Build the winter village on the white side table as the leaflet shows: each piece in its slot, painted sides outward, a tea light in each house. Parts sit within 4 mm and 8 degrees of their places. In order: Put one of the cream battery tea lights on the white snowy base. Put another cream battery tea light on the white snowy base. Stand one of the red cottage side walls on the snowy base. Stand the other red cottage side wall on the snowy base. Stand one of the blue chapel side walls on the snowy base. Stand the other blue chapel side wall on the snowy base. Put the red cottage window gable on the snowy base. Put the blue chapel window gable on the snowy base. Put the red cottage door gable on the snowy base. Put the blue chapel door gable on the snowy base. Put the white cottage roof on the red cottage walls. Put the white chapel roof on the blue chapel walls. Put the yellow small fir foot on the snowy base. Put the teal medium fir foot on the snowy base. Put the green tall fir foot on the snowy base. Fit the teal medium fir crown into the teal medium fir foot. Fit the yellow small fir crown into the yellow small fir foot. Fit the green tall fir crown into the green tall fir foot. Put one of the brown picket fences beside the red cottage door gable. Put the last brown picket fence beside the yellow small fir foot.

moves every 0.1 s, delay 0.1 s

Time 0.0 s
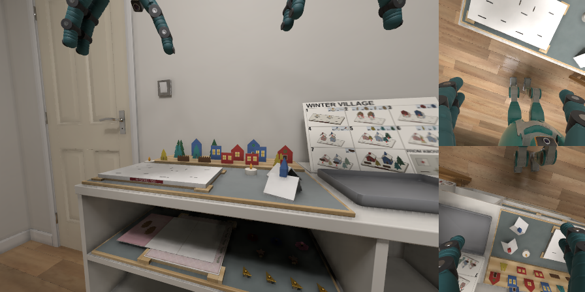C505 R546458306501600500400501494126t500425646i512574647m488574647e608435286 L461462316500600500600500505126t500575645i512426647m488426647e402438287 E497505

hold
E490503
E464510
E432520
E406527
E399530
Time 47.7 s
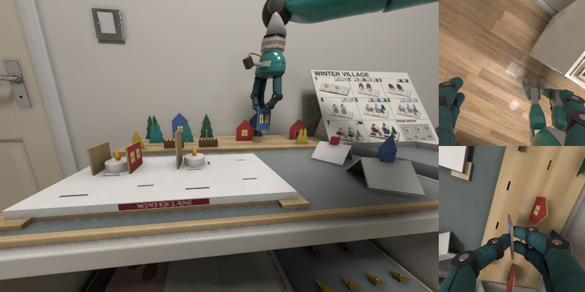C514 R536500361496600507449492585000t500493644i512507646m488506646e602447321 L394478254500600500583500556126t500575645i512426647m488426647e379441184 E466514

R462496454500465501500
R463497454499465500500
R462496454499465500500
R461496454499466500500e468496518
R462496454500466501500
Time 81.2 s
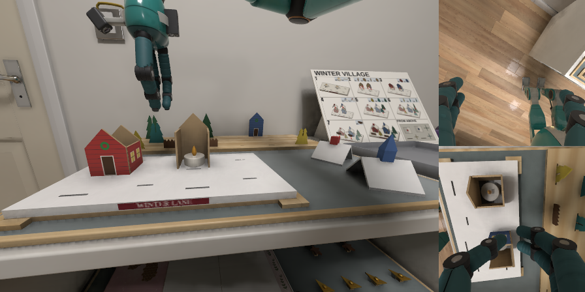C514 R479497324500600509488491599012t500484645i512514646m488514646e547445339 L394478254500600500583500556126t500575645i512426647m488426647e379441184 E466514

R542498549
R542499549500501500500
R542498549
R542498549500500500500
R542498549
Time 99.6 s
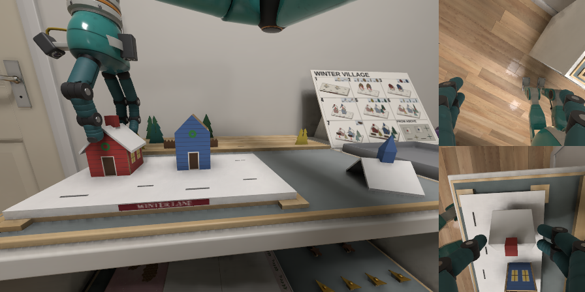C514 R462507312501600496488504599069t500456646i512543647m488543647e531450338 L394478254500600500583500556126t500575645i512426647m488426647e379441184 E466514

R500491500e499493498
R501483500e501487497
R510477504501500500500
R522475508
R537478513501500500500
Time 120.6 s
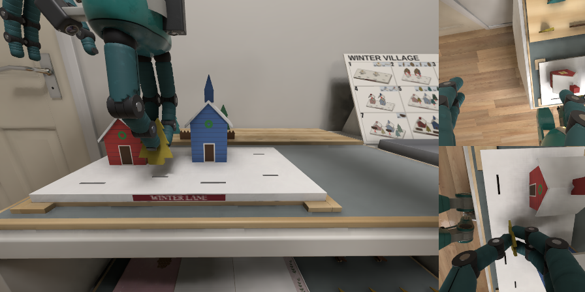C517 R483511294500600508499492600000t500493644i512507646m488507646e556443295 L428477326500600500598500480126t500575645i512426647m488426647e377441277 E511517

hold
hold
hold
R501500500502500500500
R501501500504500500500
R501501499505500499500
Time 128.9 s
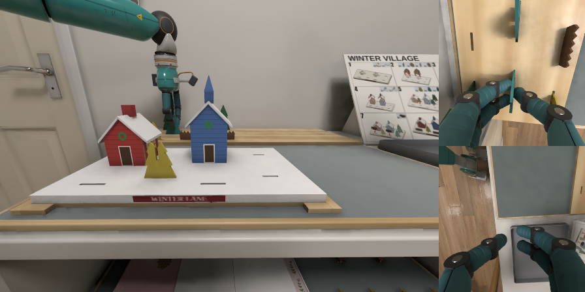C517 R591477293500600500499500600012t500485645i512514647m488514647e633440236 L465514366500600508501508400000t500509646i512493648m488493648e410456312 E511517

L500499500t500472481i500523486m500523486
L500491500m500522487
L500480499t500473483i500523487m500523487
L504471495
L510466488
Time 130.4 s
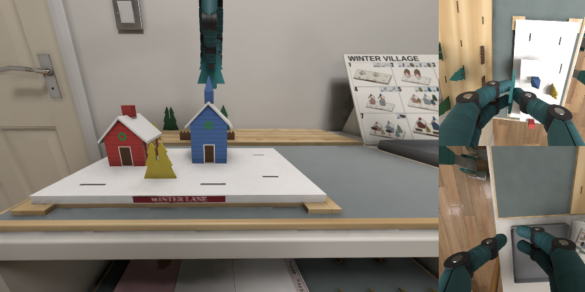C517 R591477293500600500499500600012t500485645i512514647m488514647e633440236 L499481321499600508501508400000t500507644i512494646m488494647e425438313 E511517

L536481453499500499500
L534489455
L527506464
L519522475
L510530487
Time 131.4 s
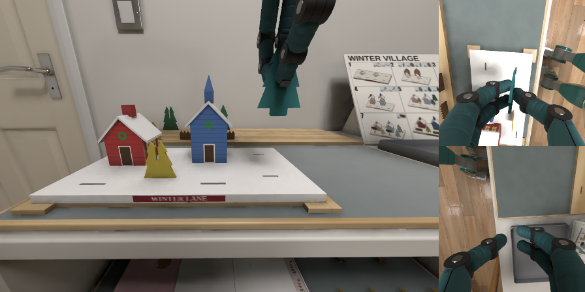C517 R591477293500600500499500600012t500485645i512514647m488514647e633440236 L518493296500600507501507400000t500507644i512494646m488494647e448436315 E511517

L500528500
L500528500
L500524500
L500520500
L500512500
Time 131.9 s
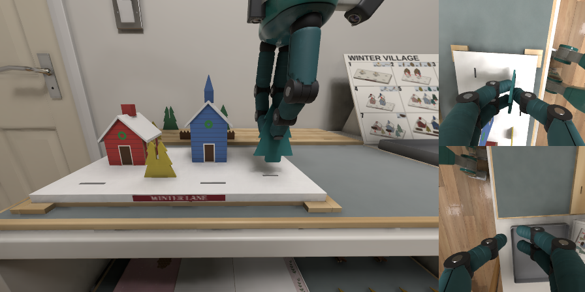C517 R591476293500600500499500600012t500485645i512514647m488514647e633440236 L518508296500600507501507400000t500507644i512494646m488494647e449445318 E511517

hold
hold
hold
L500501499501500500500
L500502498502500501500
L500504498
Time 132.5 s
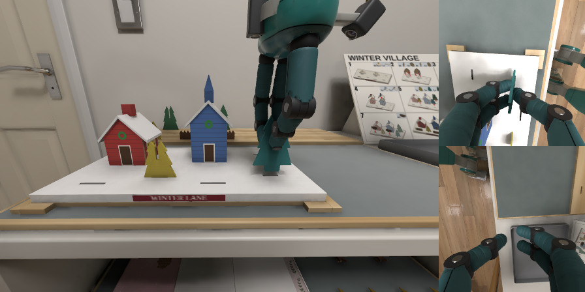C517 R591476293500600500499500600012t500485645i512514647m488514647e633440236 L518510295500600508501508400000t500507644i512494646m488494647e449445318 E511517

L499505499501500500500
L499505500
L500505501
L500506500
L500508500
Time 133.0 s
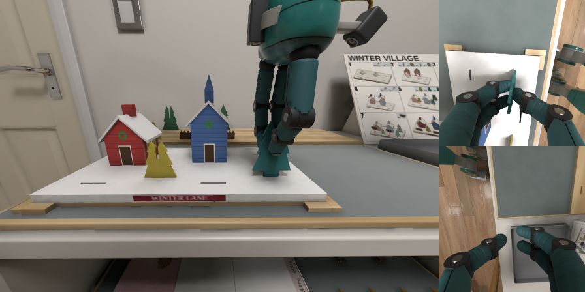C517 R591476293500600500499500600012t500485645i512514647m488514647e633440236 L518511295499600510501510400000t500507644i512494646m488494646e450446318 E511517

hold
hold
L500503500
L500498500
L500494500
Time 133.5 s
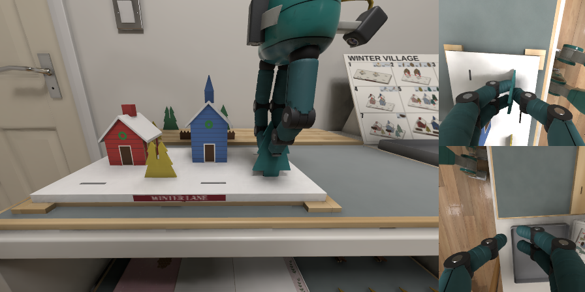C517 R591477293500600500499500600012t500485645i512514647m488514647e633440236 L518511295499600510501510400000t500507644i512494646m488494646e450446318 E511517

L500491500
L500495500
L500501501
L500503500
hold
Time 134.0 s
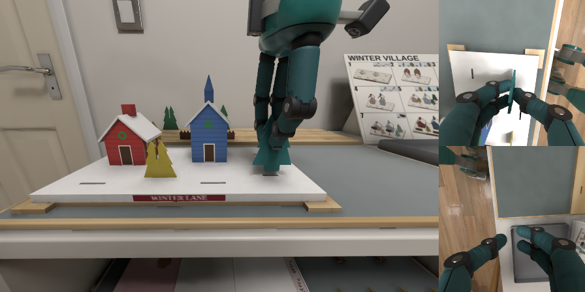C517 R591476293500600500499500600012t500485645i512514647m488514647e633440236 L518509295499600510501510400000t500507644i512494646m488494646e450445318 E511517

hold
hold
L500501501
L500502501501501501500
L500503501
L500504500
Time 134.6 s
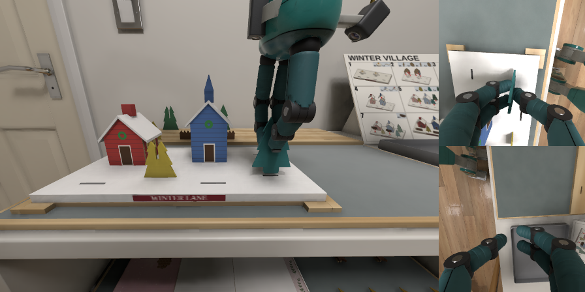C517 R591476293500600500499500600012t500485645i512514647m488514647e633440236 L518510295498599510500510401000t500507644i512494646m488494646e450445318 E511517

L500505500
L500506500
L500506500
L500505500e500499500
L500503500
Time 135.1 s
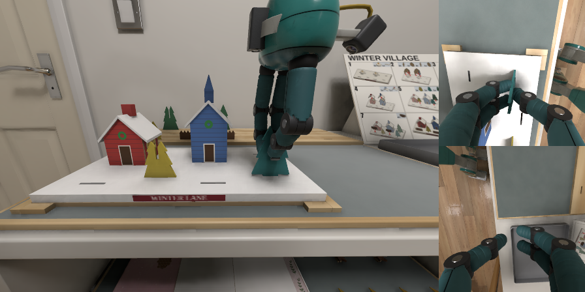C517 R591476293500600500499500600012t500485645i512514647m488514647e633440236 L518513295498599510500510401000t500507644i512494646m488494646e451447318 E511517

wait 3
Lt500486493i500512495m500512495
Lt500499500i500501500m500501500
Lt500502500i500499500m500499500
Lt500502500i500497500m500497500
Lt500503499i500497499m500497499
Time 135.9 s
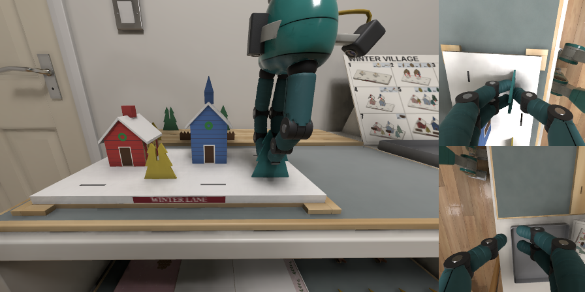C517 R591477293500600500499500600012t500485645i512514647m488514647e633440236 L518514295499599510500510401000t500509645i512492647m488492647e451447318 E511517

Lt500505500i500493500m500493500
Lt500506501i500494500m500494500
Lt500504501i500496500m500496500
hold
hold
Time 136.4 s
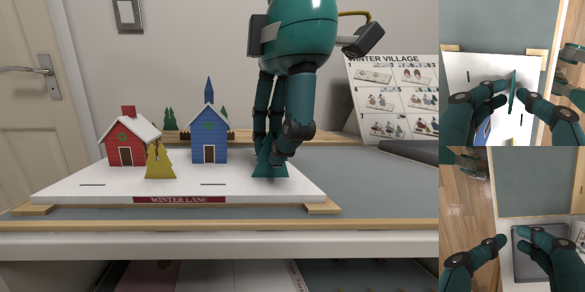C517 R591477293500600500499500600012t500485645i512514647m488514647e633440236 L518514295498599510500510401013t500515645i512486647m488486647e451447318 E511517

L500495500
L500485500
L500475500
L500468500
L500464501
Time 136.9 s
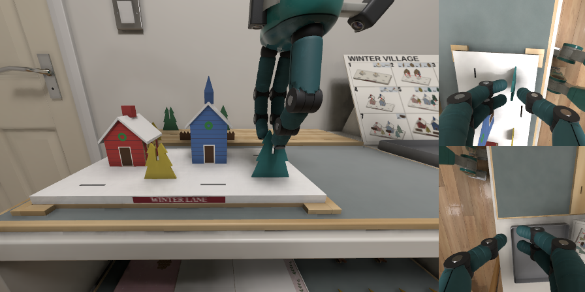C517 R591477293500600500499500600012t500485645i512514647m488514647e633440236 L518506295499599510500510401013t500515645i512486647m488486647e450444317 E511517

L499462502
L495462508
L489463516e482483494
L481472528e473490496
L473487540e465502499
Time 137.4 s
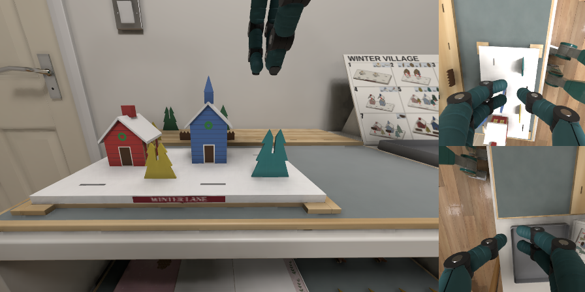C517 R591477293500600500499500600012t500485645i512514647m488514647e633440236 L515486300499599511500510401013t500515645i512486647m488486647e445434314 E511517

L467500549499500500500e460510500
L464507552
L463510553500499500500
L464512552
L464511552500500500500
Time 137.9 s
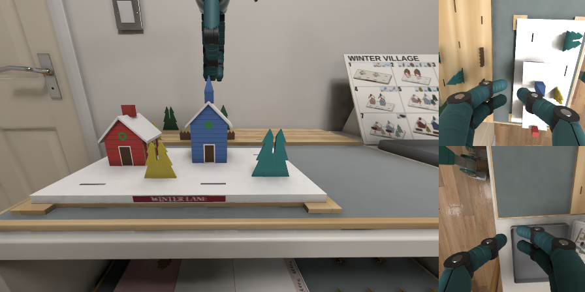C517 R591477293500600500499500600012t500485645i512514647m488514647e633440236 L496487327499600509501509400013t500516645i512486647m488486647e425439313 E511517

L464511553
L463511553500500500500
L463511552
L464511552e493508499
L464511553500500500500e499507501
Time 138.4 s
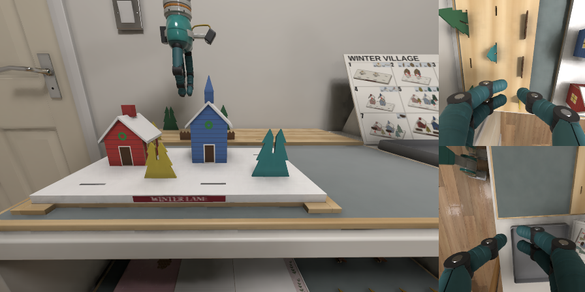C517 R591477293500600500499500600012t500485645i512514647m488514647e633440236 L474493359500600508500508400013t500516645i512486647m488486647e414447312 E511517

L465510551e505508504
L467510548e511506506
L473509540e512506505
L481505528
L490502516
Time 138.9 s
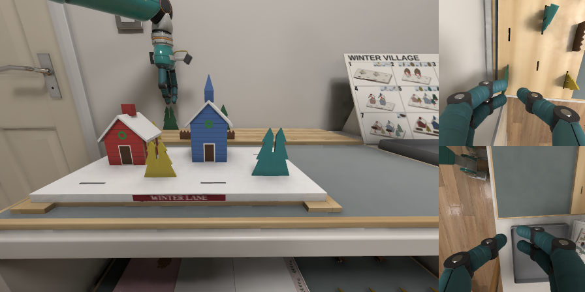C517 R591476293500600500499500600012t500485645i512514647m488514647e633440236 L459498381500600507501507400013t500516645i512486647m488486647e418450314 E511517

hold
L500500501500499500500
L501500500
hold
hold
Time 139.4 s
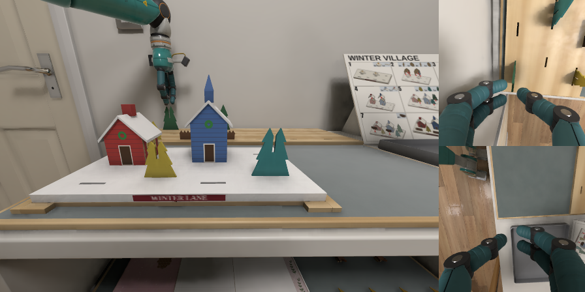C517 R591476293500600500499500600012t500485645i512514647m488514647e633440236 L457498384500600507501507400013t500516645i512486647m488486647e420451315 E511517

L501507500
L502514500
L501519500
L501521500500501500500
L500520500
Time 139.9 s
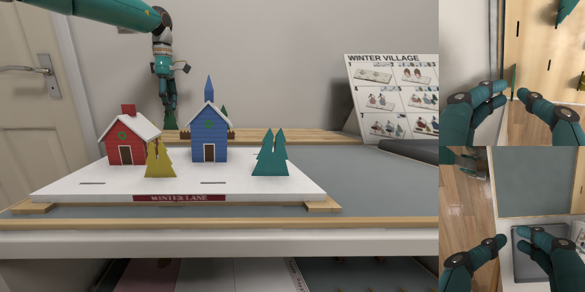C517 R591476293500600500499500600012t500485645i512514647m488514647e633440236 L457505384500600507501507400013t500516645i512486647m488486647e420453316 E511517

L500516500
L500510500
hold
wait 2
Lt500495500i500505500m500505500
hold
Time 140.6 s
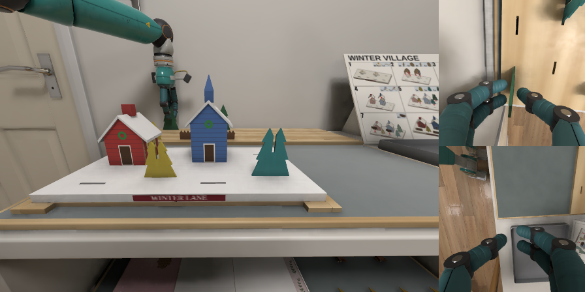C517 R591476293500600500499500600012t500485645i512514647m488514647e633440236 L458510384500600507501507400013t500516645i512486647m488486647e419456316 E511517

Lt500495500i500505500m500505500
Lt500495500i500505500m500505500
Lt500495500i500505500m500505500
Lt500495500i500505500m500505500
L500495500t500490495i500508496m500508496
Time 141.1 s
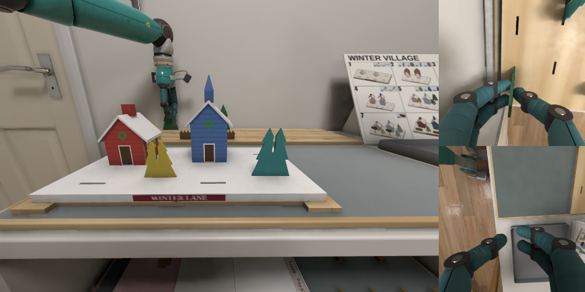C517 R591476293500600500499500600012t500485645i512514647m488514647e633440236 L458510384500600507501507400000t500509646i512492647m488492647e419456316 E511517

L500486500t500480487i500516491m500516491
L505479495t500472480i500522486m500522486
L514477485t500473482i500521488m500522488
L525480473t500473483i500521488
L536485461
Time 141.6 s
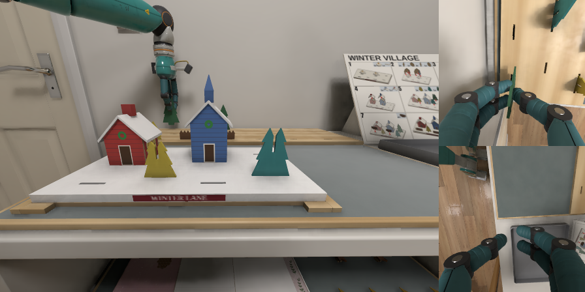C517 R591476293500600500499500600012t500485645i512514647m488514647e633440236 L460503381500600507501507400000t500507644i512493646m488493646e419452315 E511517

L542490454
L544491452
L544491452e509491501
L544491452e514489502
L544491452e519489503
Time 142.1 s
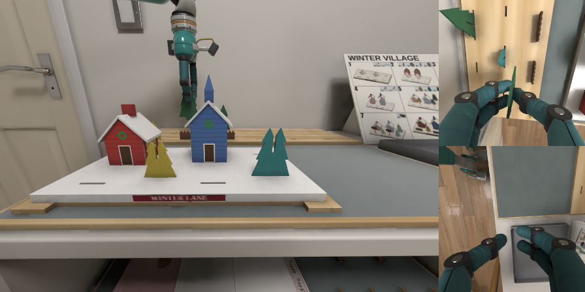C517 R591476293500600500499500600012t500485645i512514647m488514647e633440236 L482496357500600508501508400000t500507644i512493646m488493646e419448314 E511517

L543491452
L543491453
L544491453
L542496454
L537505458
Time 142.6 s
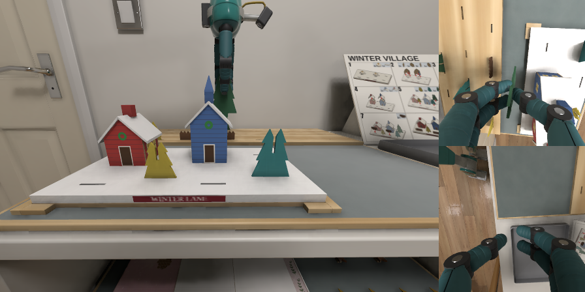C517 R591477293500600500499500600012t500485645i512514647m488514647e633440236 L508491328500600508501508400000t500507644i512493646m488493646e437442317 E511517

L528516468
L518527481e517509503
L509530491e507511503
L503526496
L500517499
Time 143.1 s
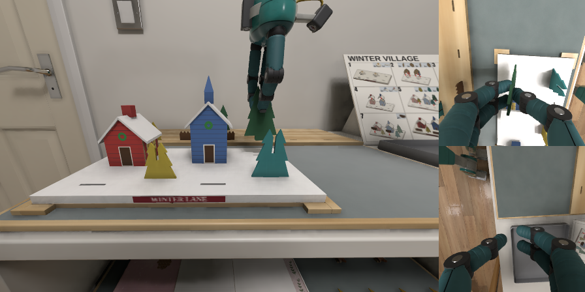C517 R591477293500600500499500600012t500485645i512514647m488514647e633440236 L519501316499600507501507400000t500507644i512493646m488493646e445445318 E511517

L500507500
L500502500t500474484i500522488m500523487
hold
hold
L500500500503499502500
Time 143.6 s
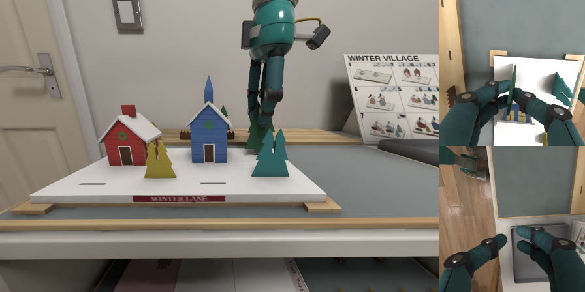C517 R591477293500600500499500600012t500485645i512514647m488514647e633440236 L519506315500600507501507400000t500507644i512493646m488493646e445448318 E511517

L500501500504499503500
R500500500 L501502500503499502500
L500503500
L500504500
L500505500
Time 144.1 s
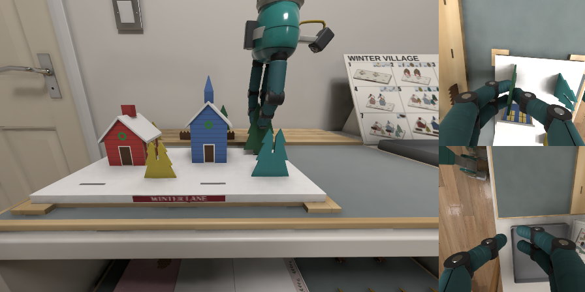C517 R591477293500600500499500600012t500485645i512514647m488514647e633440236 L519507316497599511502511401000t500507644i512493646m488493646e447447318 E511517

L500505500
L500505500
L500504500
hold
hold
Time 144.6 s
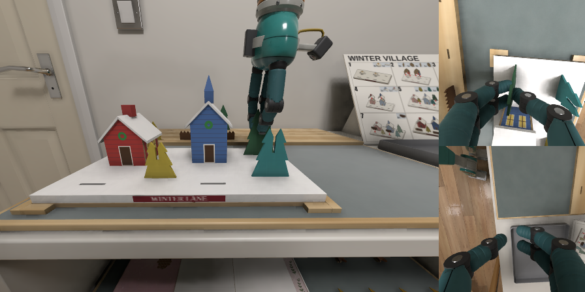C517 R591477293500600500499500600012t500485645i512514647m488514647e633440236 L520509316497599511502511401000t500507644i512493646m488493646e447448319 E511517

Lt500486493i500511495m500512494
Lt500501500i500501500m500501500
Lt500502500i500499500m500499500
Lt500503500i500498500m500498500
Lt500503500i500496500m500496500
Lt500505500i500495500m500494500
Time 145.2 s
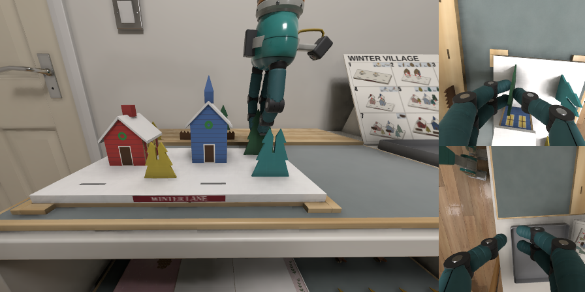C517 R591477293500600500499500600012t500485645i512514647m488514647e633440236 L520509316497599511502511401002t500510645i512491646m488491647e447448319 E511517

Lt500505501i500495500
hold
hold
hold
L500494500
L500484500
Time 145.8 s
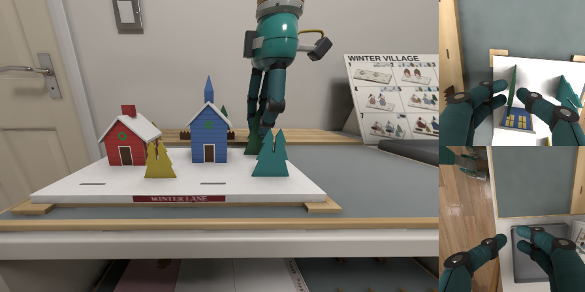C517 R591477293500600500499500600012t500485645i512514647m488514647e633440236 L519509316497599511502511401012t500515645i512486646m488486647e447448319 E511517

L500474501
L500467501
L492472513
L480487532
L471501547499501499500
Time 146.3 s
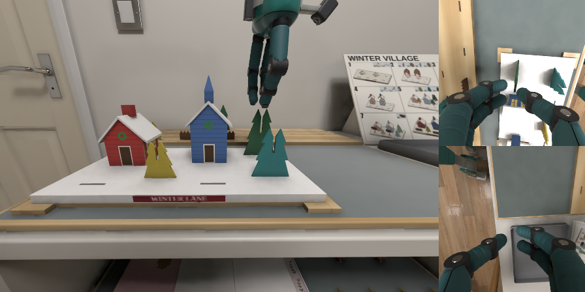C517 R591477293500600500499500600012t500485645i512514647m488514647e633440236 L518496318497599511502512401012t500515645i512486646m488486647e446442317 E511517

L467508554498501499500e470507500
L466509556e474507499
L466508556499500499500
L467509555
L468508553500500499500
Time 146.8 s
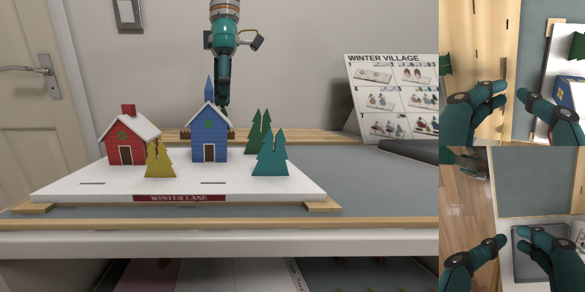C517 R591476293500600500499500600012t500485645i512514647m488514647e633440236 L501499346499600508501508400012t500515645i512486646m488485647e431447317 E511517

L473507544
L481505530500500500500
L490503517
L496501507
hold
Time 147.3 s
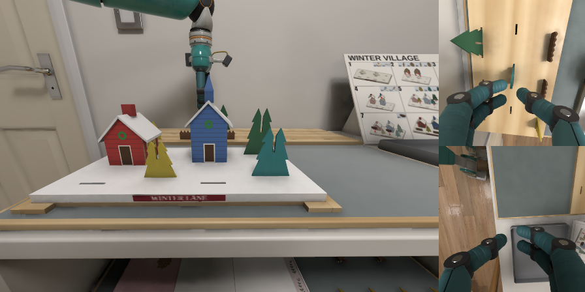C517 R591476293500600500499500600012t500485645i512514647m488514647e633440236 L489502366500600507501507400012t500515645i512486646m488485647e429451318 E511517

hold
hold
L501506499
L501512499
L501517499
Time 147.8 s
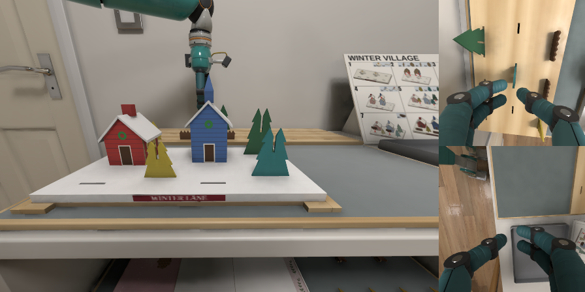C517 R591476293500600500499500600012t500485645i512514647m488514647e633440236 L488503367500600508501508400012t500515645i512486646m488485647e429451318 E511517

L501519499
L500518500
L500514500
L500508500
L500503500
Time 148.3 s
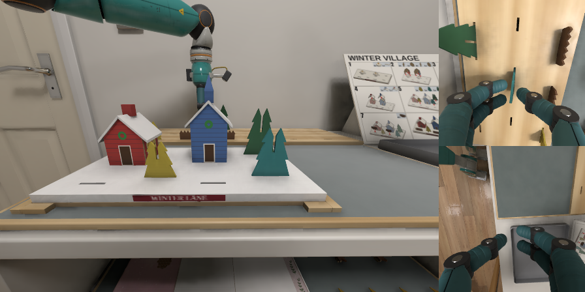C517 R591476293500600500499500600012t500485645i512514647m488514647e633440236 L489512367500600508501508400012t500515645i512486646m488485647e428455318 E511517

hold
hold
Lt500496500i500503500m500504500
Lt500495500i500504500m500505500
Lt500495500i500504500m500505500
Lt500495500i500504500m500505500
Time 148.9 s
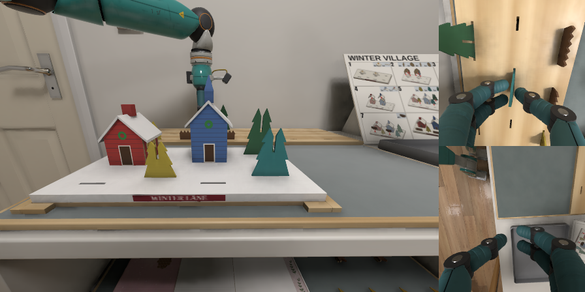C517 R591476293500600500499500600012t500485645i512514647m488514647e633440236 L489513367500600508501508400005t500511645i512489646m488489647e428456318 E511517

Lt500495500i500504500m500505500
Lt500495500i500504500m500505500
L500498500t500500499i500502500m500501500
L500490500t500496498i500503499m500504498
L500481500t500491495i500505497m500507496
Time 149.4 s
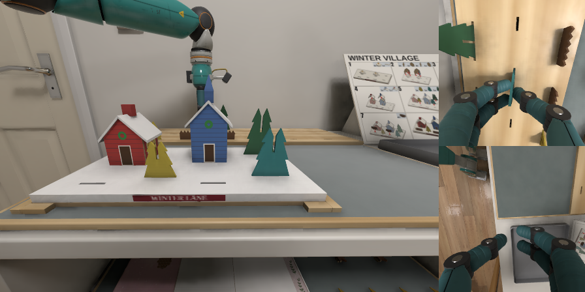C517 R591476293500600500499500600012t500485645i512514647m488514647e633440236 L489512366500600508501508400001t500509646i512491647m488492648e428456318 E511517

L500473500t500488494i500507496m500509495
L501468499
L502465495500497500500i500508497m500508497
L505464489500493500500t500490496
L510466478500485500500e502479495
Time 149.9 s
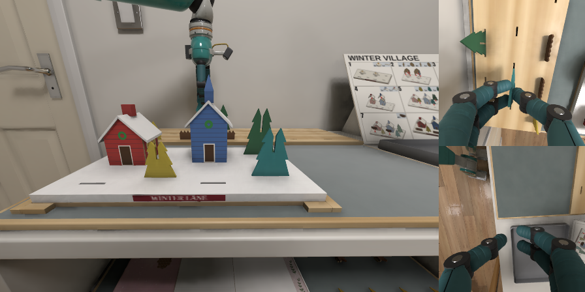C517 R591476293500600500499500600012t500485645i512514647m488514647e633440236 L489496365499600508505508400000t500507645i512491646m488493646e429449317 E511517

L515471465500478500500e503478495
L519482454500471500500t500492496i500507497m500507497
L522493448500466500500t500493497i500506498m500506498
L524498445499465500500t500492496i500507497m500507497
L524499445499465500500t500491496i500508497m500508497
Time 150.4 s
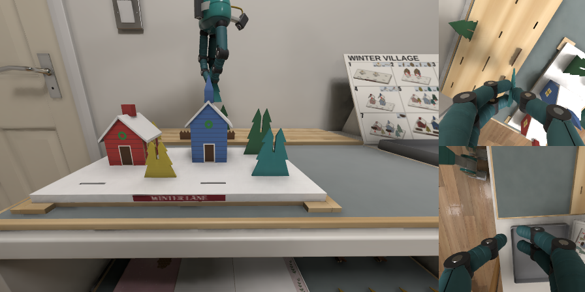C517 R591476293500600500499500600012t500485645i512514647m488514647e633440236 L499485342496600507551508415000t500507645i512491646m488492647e431440315 E511517

L523499445499464500500t500490495i500508496e515486497
L523499445500464499500m500508496e518484496
L524499445500464499500e521484495
L523499445499464500500e525484494
L522502448499466500500e526486494
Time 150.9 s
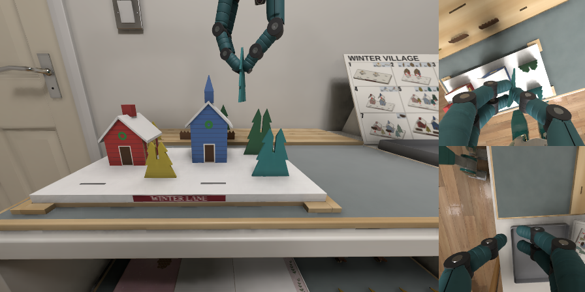C517 R591477293500600500499500600012t500485645i512514647m488514647e633440236 L512485312493600504593508465000t500507645i512491646m488493646e440432313 E511517

L520507454499470500500e524488494
L512515471499481500500e516497498
L505518488499491499500
L501513498t500492497i500507497m500507497
Lt500494498i500506498m500506498
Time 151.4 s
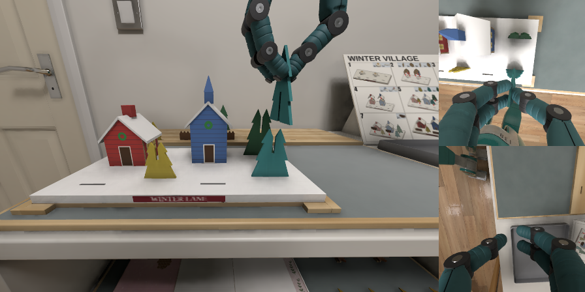C517 R591477293500600500499500600012t500485645i512514647m488514647e633440236 L518491295493600500600507501000t500507645i512491646m488493646e450428312 E511517

hold
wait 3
L500500501
hold
hold
hold
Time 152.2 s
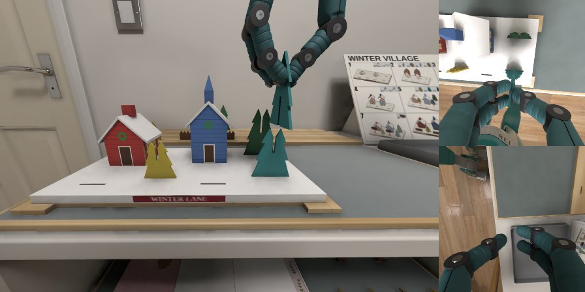C517 R591477293500600500499500600012t500485645i512514647m488514647e633440236 L519491295493600500600507501000t500507645i512491646m488493647e450429312 E511517

L499501501500503502500
L499502502500506503500
L500502501499507503500
L500502500499505502500
L500506500
